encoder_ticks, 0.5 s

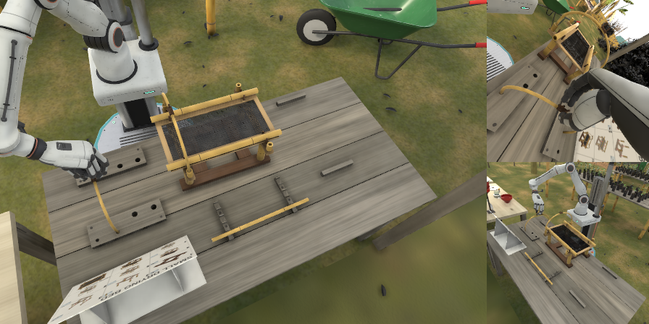R joints 31 27 98 -117 -89 59, 551 -147 208, 20 2 -98, -11 99 0, 25, tips 21 43 177, 34 90 178, 9 90 178, -14 57 94, -30 55 84. Torso joints 504. Base. Camera 1160 146 1189, -45 20 -87, 31 95 6
2398,2352,3167,717,1030,2723,25,21,43,177,34,90,178,9,90,178,-14,57,94,-30,55,84,504,0,0,2048

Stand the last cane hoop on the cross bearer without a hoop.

2398,2365,3177,712,1055,2698,11,21,50,177,34,82,178,9,81,178,-14,57,95,-30,55,84,505,0,0,2048
